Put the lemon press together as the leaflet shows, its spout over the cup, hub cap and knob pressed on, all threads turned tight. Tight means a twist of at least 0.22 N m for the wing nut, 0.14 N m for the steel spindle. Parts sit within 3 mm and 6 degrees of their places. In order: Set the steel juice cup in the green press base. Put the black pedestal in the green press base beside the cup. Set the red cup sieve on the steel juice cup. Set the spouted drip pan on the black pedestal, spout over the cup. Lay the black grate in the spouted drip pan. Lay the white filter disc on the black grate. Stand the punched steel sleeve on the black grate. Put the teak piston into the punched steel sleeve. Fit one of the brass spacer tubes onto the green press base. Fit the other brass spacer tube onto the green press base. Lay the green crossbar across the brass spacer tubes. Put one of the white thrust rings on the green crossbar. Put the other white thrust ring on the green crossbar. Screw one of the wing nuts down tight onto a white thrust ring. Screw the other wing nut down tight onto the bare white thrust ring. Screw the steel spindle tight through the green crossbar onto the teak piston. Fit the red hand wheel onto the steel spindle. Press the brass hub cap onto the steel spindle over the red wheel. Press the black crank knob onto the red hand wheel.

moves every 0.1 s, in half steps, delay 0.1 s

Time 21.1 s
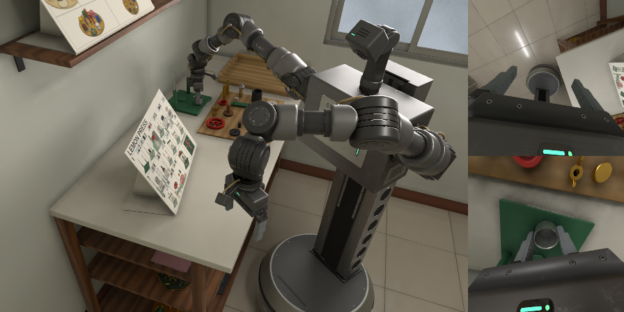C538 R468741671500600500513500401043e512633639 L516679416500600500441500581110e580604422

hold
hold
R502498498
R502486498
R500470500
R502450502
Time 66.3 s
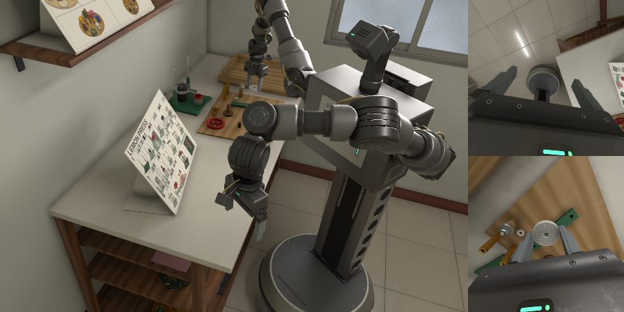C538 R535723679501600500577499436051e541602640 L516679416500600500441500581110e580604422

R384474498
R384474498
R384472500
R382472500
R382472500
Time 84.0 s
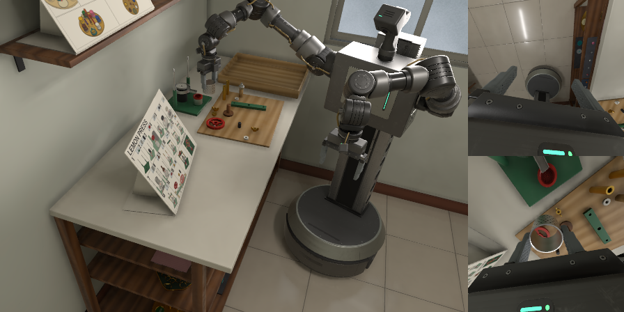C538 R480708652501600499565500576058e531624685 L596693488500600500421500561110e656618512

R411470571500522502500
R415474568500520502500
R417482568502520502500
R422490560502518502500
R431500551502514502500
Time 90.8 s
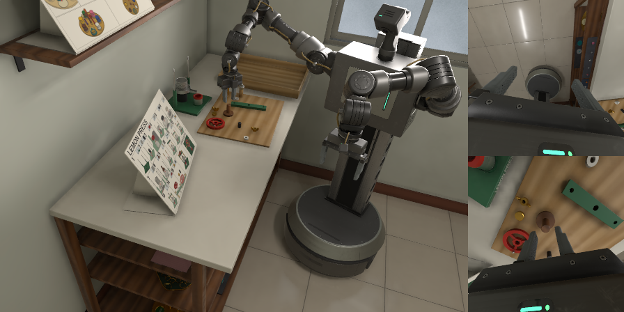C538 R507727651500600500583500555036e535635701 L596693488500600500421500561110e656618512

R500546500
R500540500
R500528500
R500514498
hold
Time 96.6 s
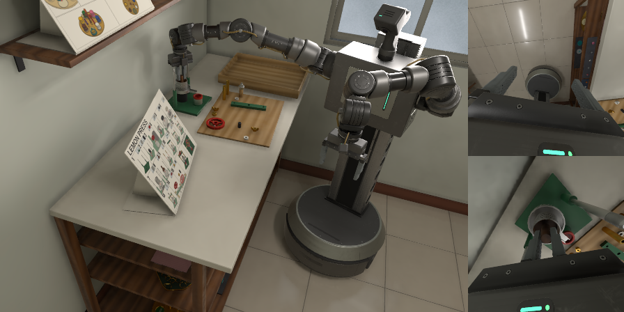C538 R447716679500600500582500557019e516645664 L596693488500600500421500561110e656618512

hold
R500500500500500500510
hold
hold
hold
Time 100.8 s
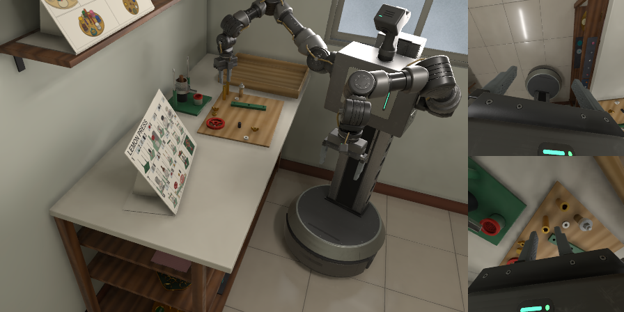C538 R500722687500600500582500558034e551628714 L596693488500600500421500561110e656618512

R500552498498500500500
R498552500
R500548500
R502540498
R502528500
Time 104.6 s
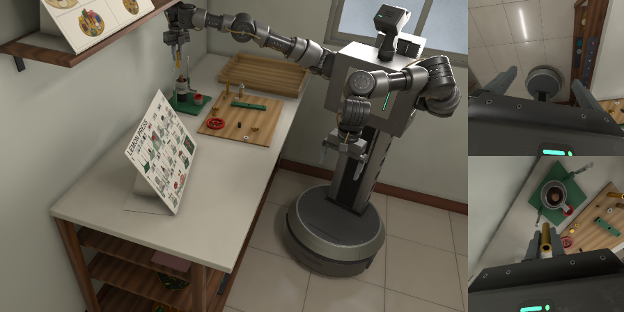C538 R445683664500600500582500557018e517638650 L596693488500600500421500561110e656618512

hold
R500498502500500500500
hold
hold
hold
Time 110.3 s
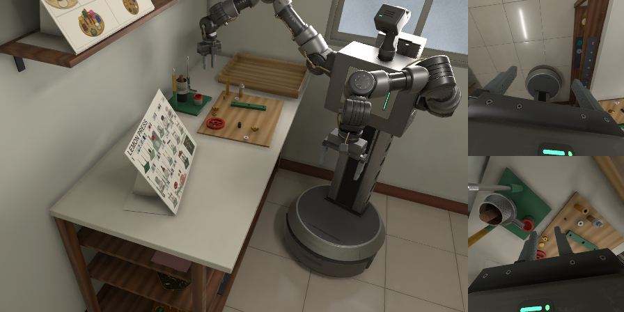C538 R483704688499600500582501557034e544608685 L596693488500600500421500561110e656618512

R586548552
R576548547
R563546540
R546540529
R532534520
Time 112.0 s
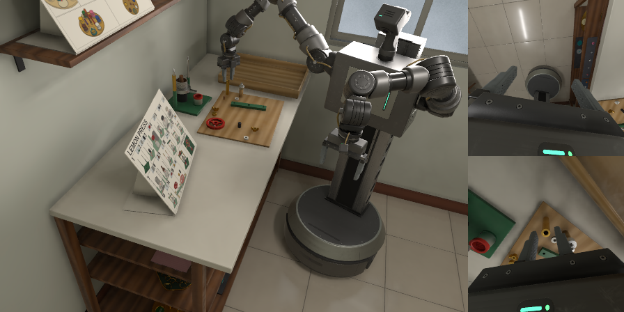C538 R504727701500600500582500557034e553614704 L596693488500600500421500561110e656618512

R502540500e480526503
R500528498e488520505
R500516500e492514503
Re496506502
hold
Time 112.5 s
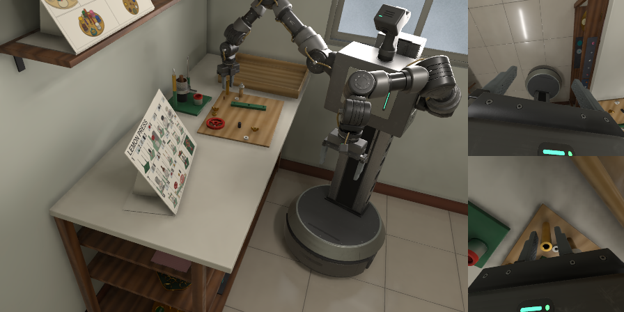C538 R504737701500600500582500557034e548620705 L596693488500600500421500561110e656618512

R502500500
hold
hold
R500500500500500500466
hold
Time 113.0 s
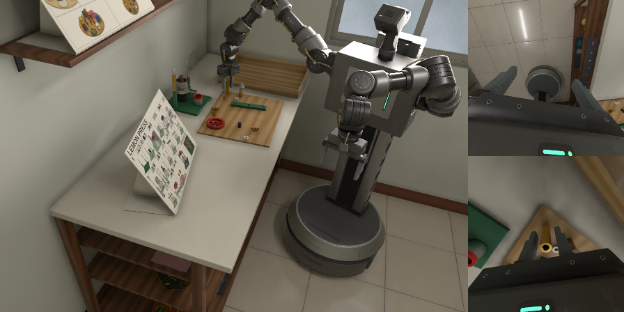C538 R504737701500600500582500557034e548620705 L596693488500600500421500561110e656618512

hold
hold
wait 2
R500490500
R500476500
R498456500
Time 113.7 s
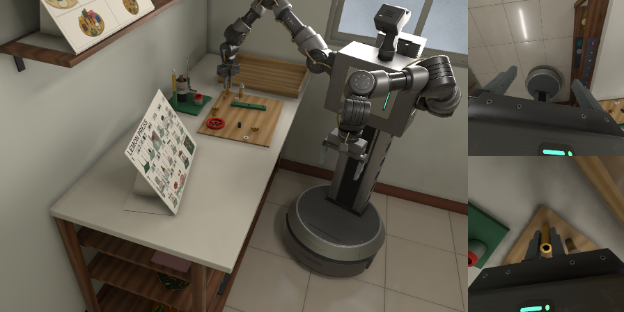C538 R504737701500600500582500557018e548620705 L596693488500600500421500561110e656618512

R496436498
R486418499
R476404498
R462398497
R446400496
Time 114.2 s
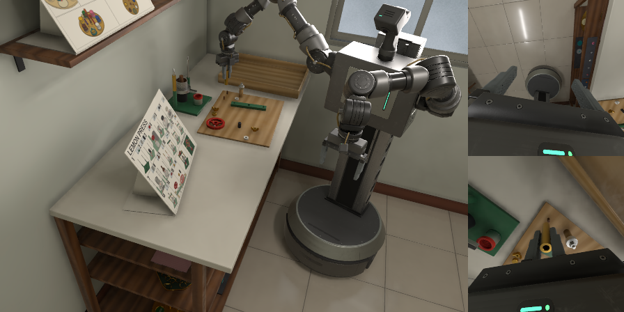C538 R502720701500600500582500557018e554611701 L596693488500600500421500561110e656618512

R432408497
R419416496
R411424494
R405430493
R405438495
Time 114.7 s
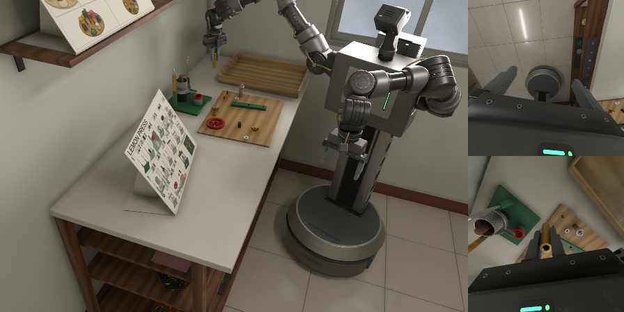C538 R482695700500600500582500557018e545607686 L596693488500600500421500561110e656618512

R407446495
R414456496
R428466497502498500500
R446476498
R464484499500500502500
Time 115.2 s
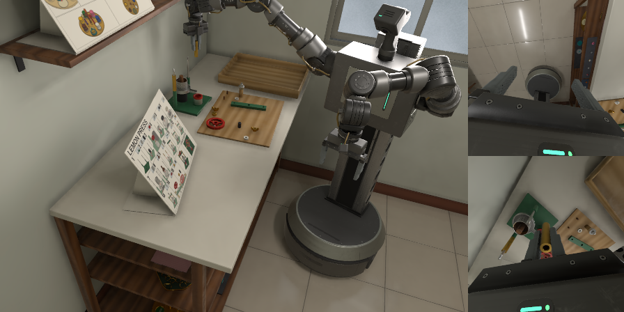C538 R462685699501600500582499557018e532617675 L596693488500600500421500561110e656618512

R480490501
hold
hold
hold
R500498498
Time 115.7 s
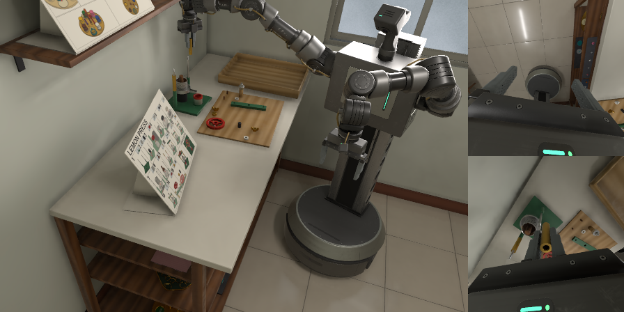C538 R457683699500600500582500557018e528623673 L596693488500600500421500561110e656618512

hold
hold
hold
R491498493
R481500485
R481506485
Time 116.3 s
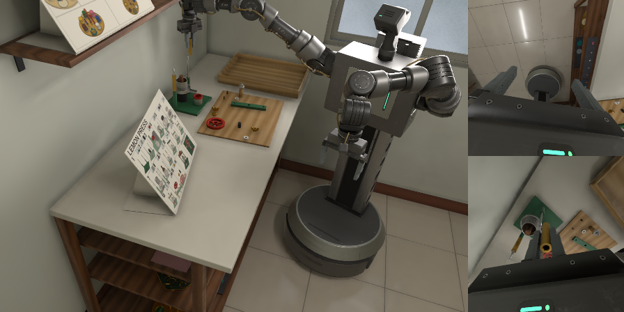C538 R456682698500600500582500557018e527623672 L596693488500600500421500561110e656618512

R489512491
R498512496
R502512500
R502522500
R500534500
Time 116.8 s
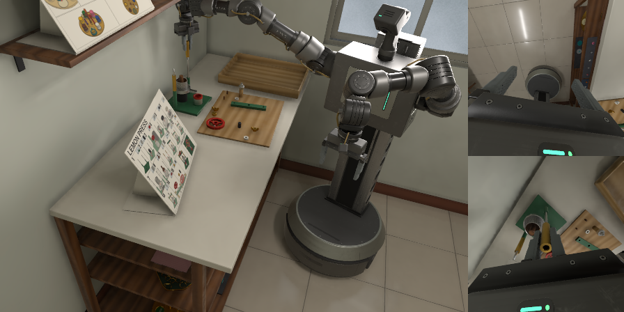C538 R453685696500600500582500557018e525627671 L596693488500600500421500561110e656618512

R500544500
R500548500
R502550500
R502552500
R502552500
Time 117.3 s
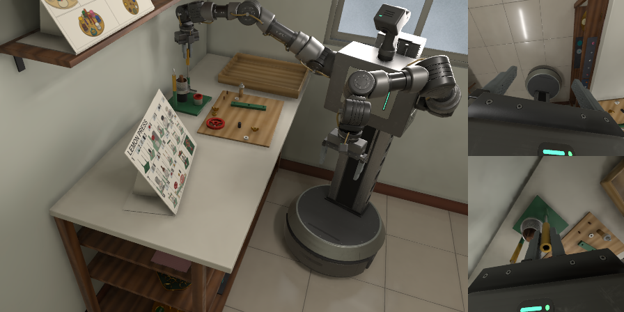C538 R453698696500600500582500557018e524629674 L596693488500600500421500561110e656618512

R500552500
R500550500
R502546500
R502536500
R502524500
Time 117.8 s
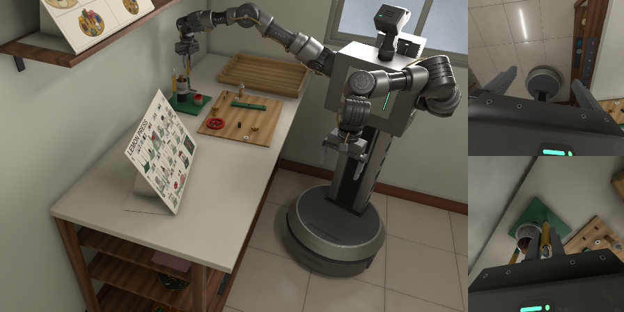C538 R453710696500600500582500557018e523633676 L596693488500600500421500561110e656618512

R500510500
hold
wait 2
R502500500500500500510
R502500500500500500508
hold
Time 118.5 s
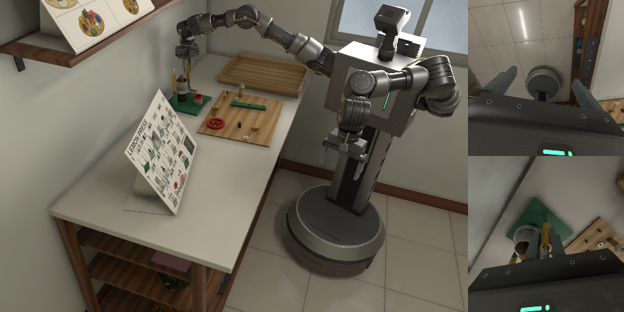C538 R453713697500600500582500557018e523634676 L596693488500600500421500561110e656618512

hold
hold
hold
R500486500
R500460500
R500434498
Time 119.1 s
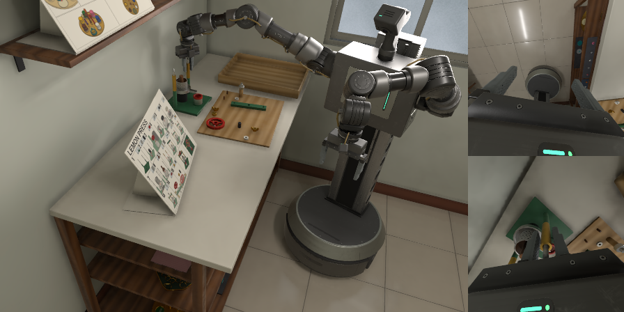C538 R453712697500600500582500557026e523634676 L596693488500600500421500561110e656618512

R502416498
R502416500
R500426500
R508450497500498498500
R520476493500494498500
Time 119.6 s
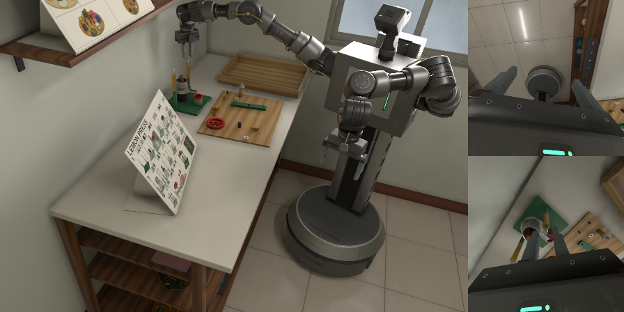C538 R453693696500600500582500557026e525628673 L596693488500600500421500561110e656618512

R539500487500490500500
R559510482500484500500
R579518476500478500500
R592528471500476500500
R598538467500474500520
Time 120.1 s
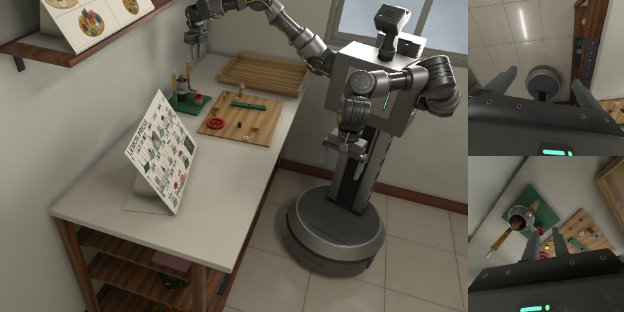C538 R469695691500600500572500569026e538611678 L596693488500600500421500561110e656618512

R600548467500472498500
R598554469500472498500e550466528
R598558469500472498500
R598556467500472498500e537488535
R598558465498472498500e532502552
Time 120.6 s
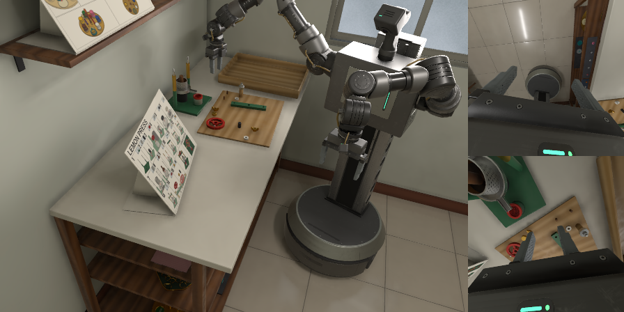C538 R494709683500600501553499584046e550604687 L596693488500600500421500561110e656618512

R596558467498472500500e527516562
R596558469500470500500e520518551
R596558469500472500500e510514531
R596558469500472498500e499514518
R588558470500474498500
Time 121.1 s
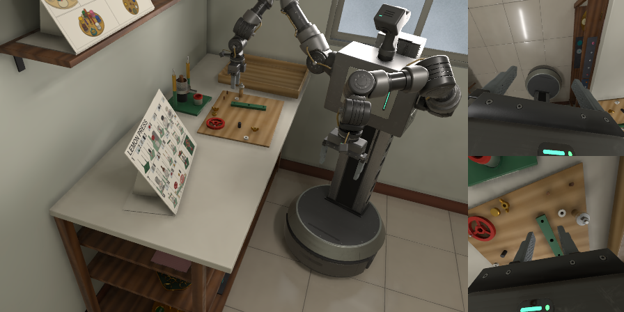C538 R518724675500600500531500595046e555607698 L596693488500600500421500561110e656618512

R576558474500478498500
R559552482500484500500
R543544487500488500500
R527534492500492500500
R512522495
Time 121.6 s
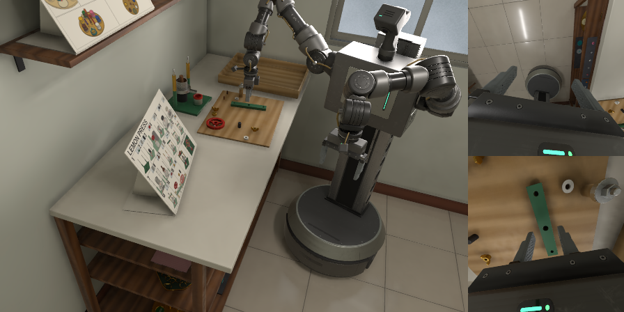C538 R532735670500600500518500598046e550613700 L596693488500600500421500561110e656618512

R502512500
R500504500
hold
hold
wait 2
R500516498
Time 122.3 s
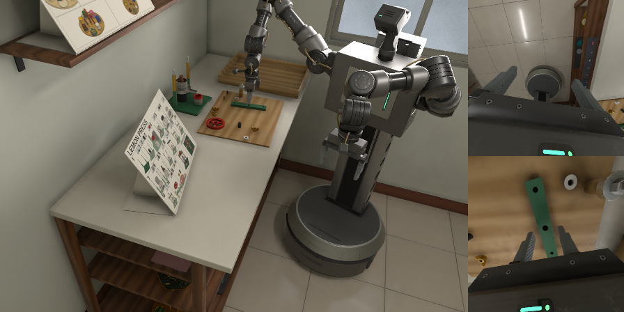C538 R532738670500600500517500599046e548615700 L596693488500600500421500561110e656618512

R498532498
R498538498
R498532500
R502522500
R502510500
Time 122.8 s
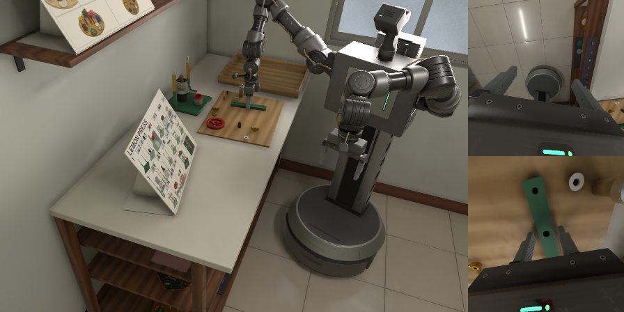C538 R532745670500600500517500599046e542623701 L596693488500600500421500561110e656618512

R502504500
hold
hold
hold
R500498500500500500460
R500498500500500500460
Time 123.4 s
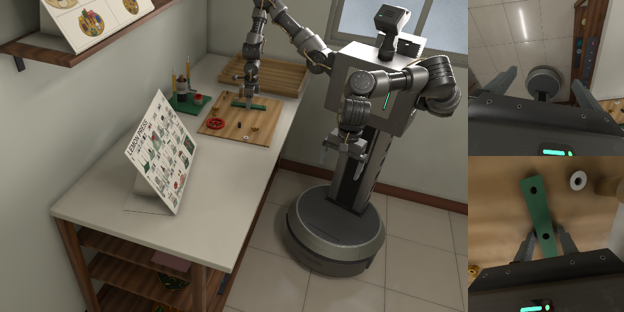C538 R532746670500600500517500599046e542623701 L596693488500600500421500561110e656618512

R500500500500500500460
R500500500500500500468
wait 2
R500494500
R498480500
R492464501498496500500
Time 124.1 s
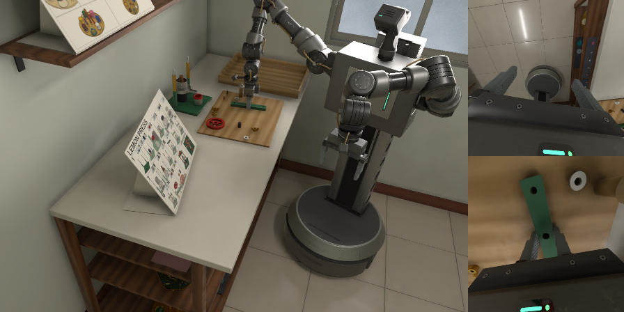C538 R532745670500600500517500599030e542623701 L596693488500600500421500561110e656618512

R484450501500492500500
R470438502500484500500
R454432503500478500500
R440434506500472500500e527458482
R428442507500468500500e514468477
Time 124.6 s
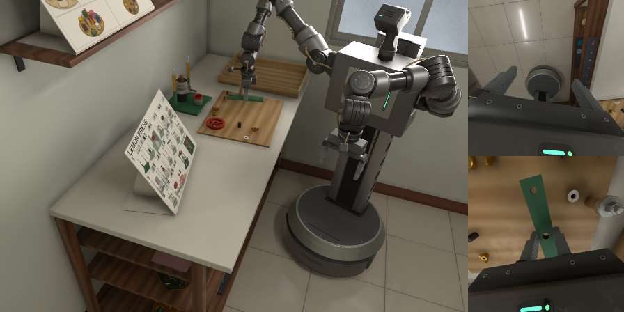C538 R525731671500600500504500600030e551611699 L596693488500600500421500561110e656618512

R422448508500464500500
R420450508500462500500
R420450508500462502500
R420450508500462502500
R420450510500462500500
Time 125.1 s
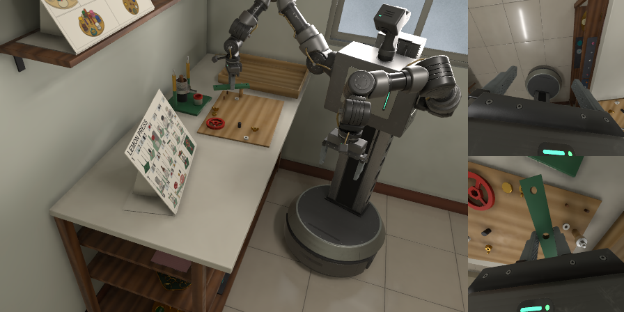C538 R507719672501600500476500597030e551607694 L596693488500600500421500561110e656618512

R420450508500462500500
R422450508500464502500
R420448508500462502500
R420448508500462500500
R422450508500462500500
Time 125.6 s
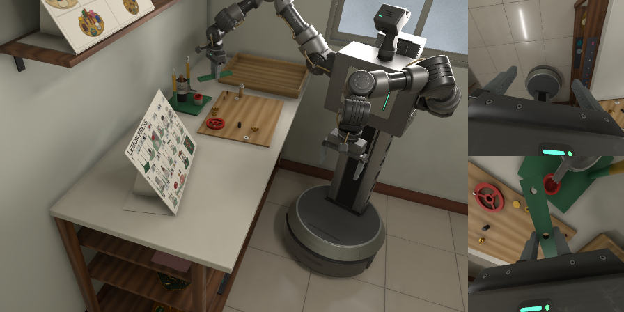C538 R487707675500600500445500584030e545606683 L596693488500600500421500561110e656618512

R420450508500462502500
R420452508500464502500
R422452510500464502500
R420456510500462502500
R422462508500464500500
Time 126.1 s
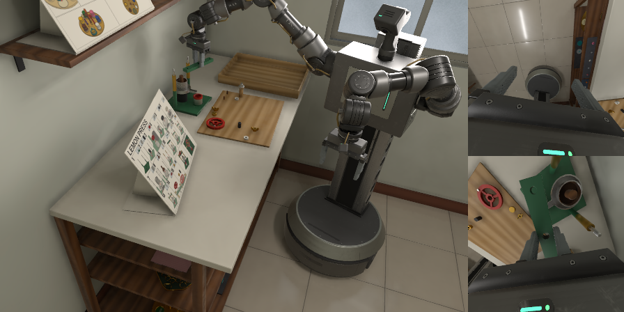C538 R464693677501600500419500558030e534612668 L596693488500600500421500561110e656618512

R428472507500468500500
R438480506500474502500
R450486506498478502500
R466490504500484502500
R480494503
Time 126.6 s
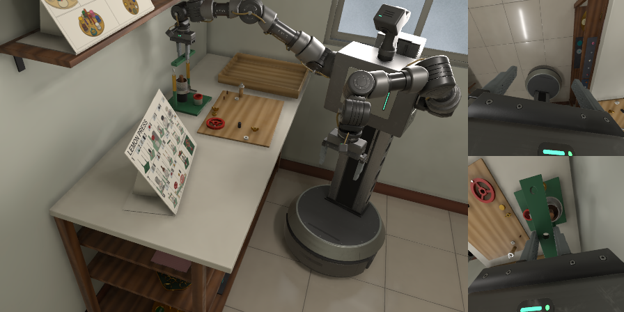C538 R449688678501600500408501538030e525624663 L596693488500600500421500561110e656618512

R490496501500496500500
hold
hold
hold
hold
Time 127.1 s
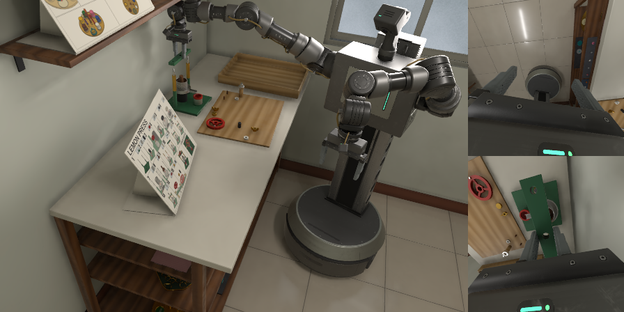C538 R446688679501600500406501534030e522630663 L596693488500600500421500561110e656618512

hold
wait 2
R504514500500500502500
R504530500
R504530500
R502520500
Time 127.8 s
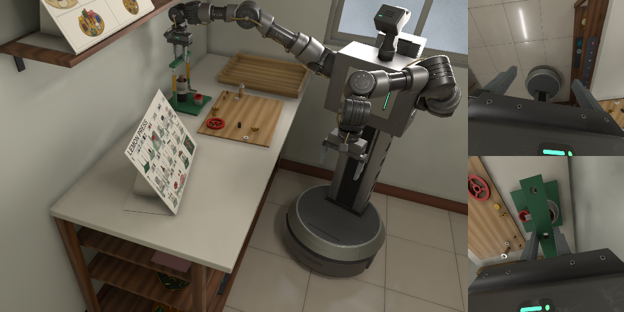C538 R447692679500600500406500534030e523629664 L596693488500600500421500561110e656618512

R500514500
R502518500
R502528500
R502536500
R502530500
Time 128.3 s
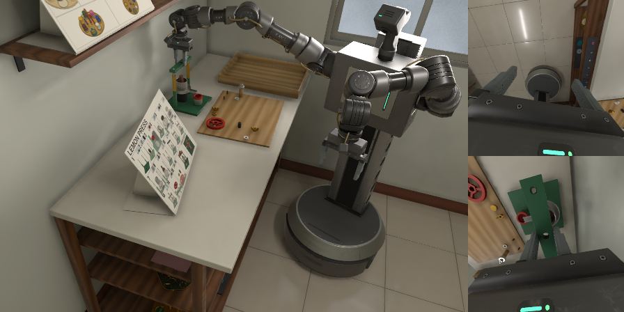C538 R447698679500600500406500534030e522629664 L596693488500600500421500561110e656618512

R502520500
R500508500500500500500
hold
hold
hold
R500502500498500500510
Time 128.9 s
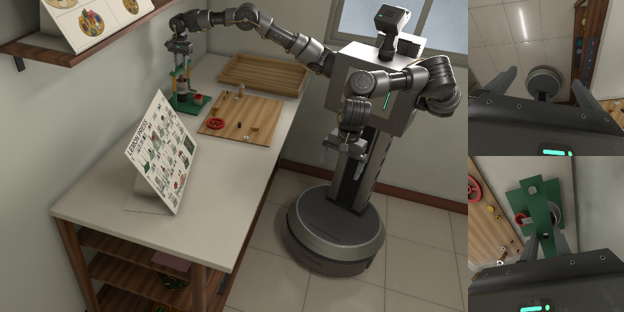C538 R447701679500600501406500534030e522631664 L596693488500600500421500561110e656618512

R500500500498500500508
hold
hold
R502490500
R502476500
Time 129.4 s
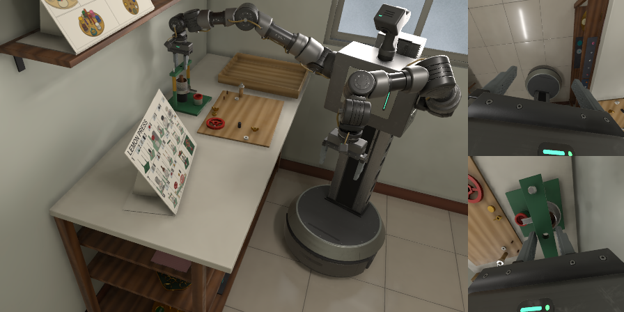C538 R447701679500600500406500534038e522631665 L596693488500600500421500561110e656618512

R500464500
R500462500
R508472499
R522486502
R542496505500502500500
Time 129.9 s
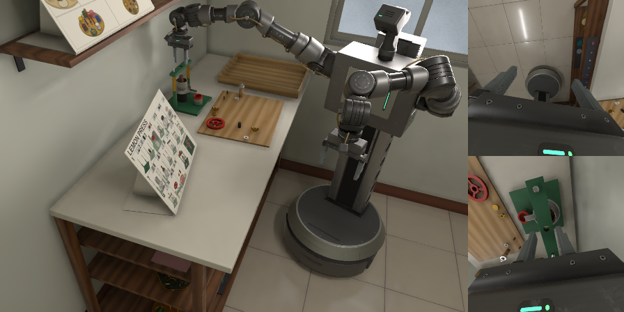C538 R448694679500600500406500534038e523628665 L596693488500600500421500561110e656618512

R563502510
R583510512500502500500
R599522515500504500500
R605536514
R603548515500504498500
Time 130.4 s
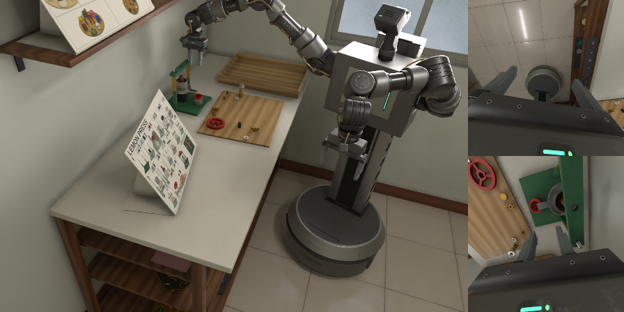C538 R469699682499600499407499537038e538609672 L596693488500600500421500561110e656618512

R601560513
R597568513500504498500
R595572513500504500500
R593572513500504500500
R593572511
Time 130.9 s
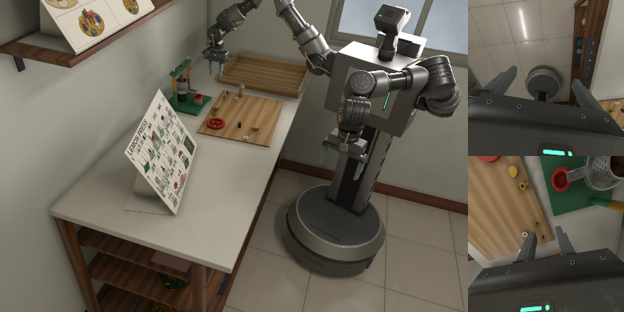C538 R494716685499600499408499540038e547605683 L596693488500600500421500561110e656618512

R591574511500504498500
R585574510
R573570509
R557560508500502500500
R542550505
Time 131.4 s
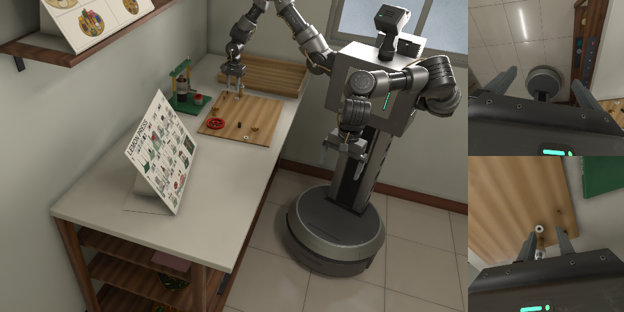C538 R512732688500600499409500541038e548608691 L596693488500600500421500561110e656618512

R526536504
R512524503
R504514500
hold
R500500500
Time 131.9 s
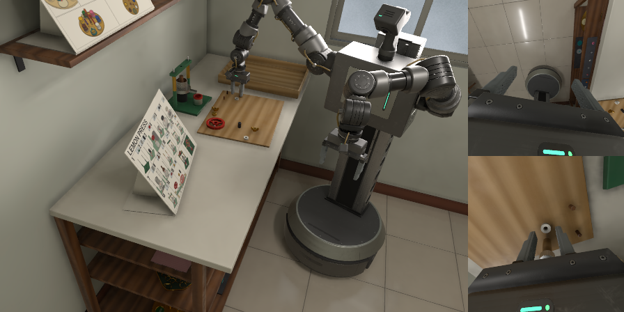C538 R517740688500600499409500542038e545613694 L596693488500600500421500561110e656618512

hold
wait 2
R500518500
R500534500502500500500
R500536500
R500522500
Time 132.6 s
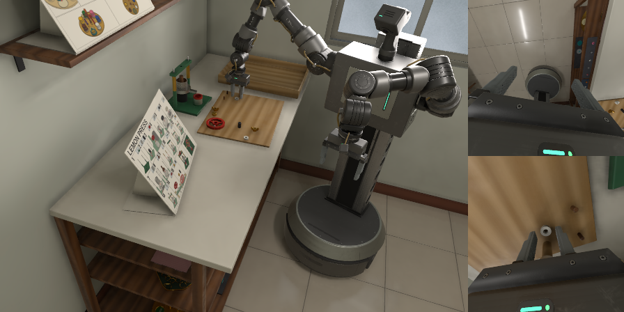C538 R517744688500600500409500542038e543616695 L596693488500600500421500561110e656618512

R500508500
hold
hold
hold
hold
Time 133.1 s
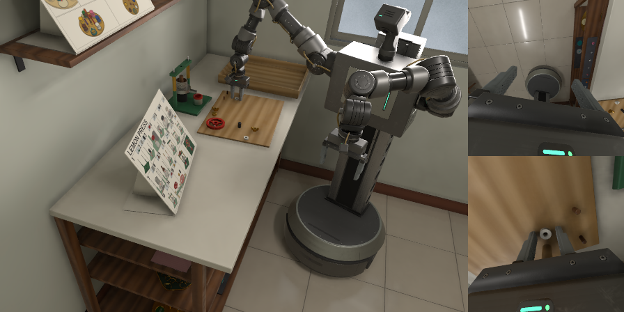C538 R517746688500600500409500542038e542618695 L596693488500600500421500561110e656618512

R500500500500500500462
hold
hold
hold
hold
hold
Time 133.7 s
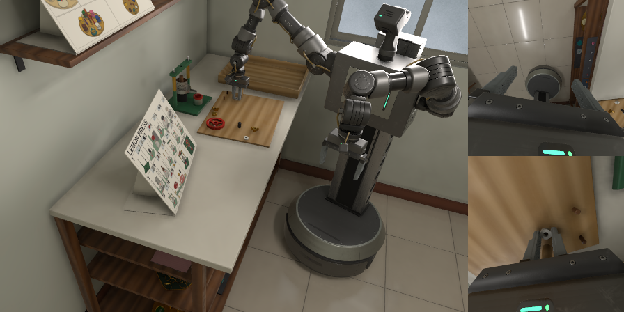C538 R517746688500600500409500542021e542618695 L596693488500600500421500561110e656618512

R500492500
R500478500
R492460501
R480444501
R464430505
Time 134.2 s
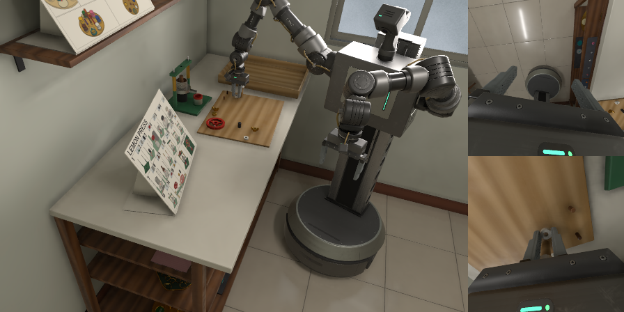C538 R515739689500600500409500542021e545613694 L596693488500600500421500561110e656618512

R450420506
R434416507
R422418510
R413422510
R409424513
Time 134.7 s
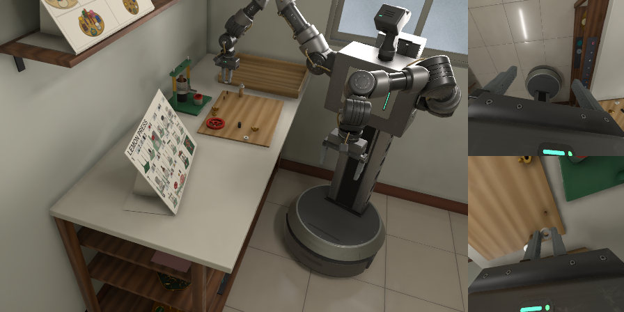C538 R498718691500600500409500542021e548605687 L596693488500600500421500561110e656618512

R407426513
R409428511
R407430511500498500500
R405430513
R407434513
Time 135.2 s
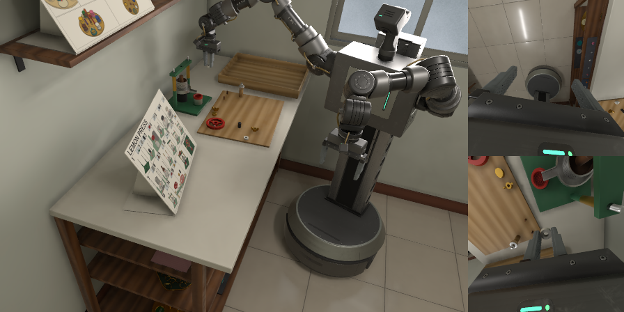C538 R477702693501600500409501541021e543607681 L596693488500600500421500561110e656618512

R411440512
R420448510
R432458509
R448468508
R464478507
